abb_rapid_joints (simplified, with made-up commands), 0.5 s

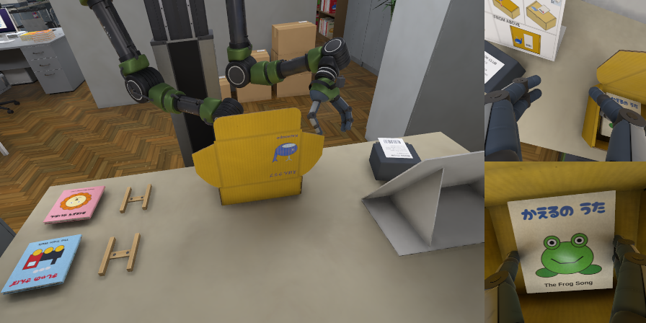R joints -51 12 77 20 -52 130, 413 207 25, 21 0 -98, -1 -100 0, 126, tips 0 -78 143, 12 76 146, -12 76 145. L joints 56 -7 116 61 -108 53, 421 440 182, 64 7 -76, 20 -98 8, 73, tips 0 46 146, 12 -45 146, -12 -44 147. Torso joints 685. Base. Camera 1065 124 595, -79 5 -61, 12 99 -8
T_ROB_R: MoveAbsJ [-51.4,11.8,77.1,20.1,-51.6,130.0], v10, fine, tool0;
T_ROB_R: g_MoveTo 126.1;
T_ROB_R: Set_thumb [0.0,-78.3,143.3];
T_ROB_R: Set_index [11.5,75.7,145.7];
T_ROB_R: Set_middle [-11.5,76.3,145.3];
T_ROB_L: MoveAbsJ [56.2,-6.9,116.1,61.2,-107.7,52.7], v10, fine, tool0;
T_ROB_L: g_MoveTo 72.8;
T_ROB_L: Set_thumb [0.0,45.6,145.5];
T_ROB_L: Set_index [11.5,-44.5,146.3];
T_ROB_L: Set_middle [-11.5,-44.1,146.8];
Set_torso [685.4];
Set_base [0.0,0.0,0.0];

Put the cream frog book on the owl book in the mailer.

T_ROB_R: MoveAbsJ [-51.4,11.7,77.1,20.2,-51.5,129.9], v10, fine, tool0;
T_ROB_R: Set_thumb [0.0,-91.4,134.5];
T_ROB_R: Set_index [11.5,89.9,136.6];
T_ROB_R: Set_middle [-11.5,89.8,136.2];
T_ROB_L: g_MoveTo 72.6;
T_ROB_L: Set_thumb [0.0,45.0,145.5];
T_ROB_L: Set_index [11.5,-44.1,146.3];
T_ROB_L: Set_middle [-11.5,-44.0,146.9];
Set_base [-0.2,0.2,0.0];
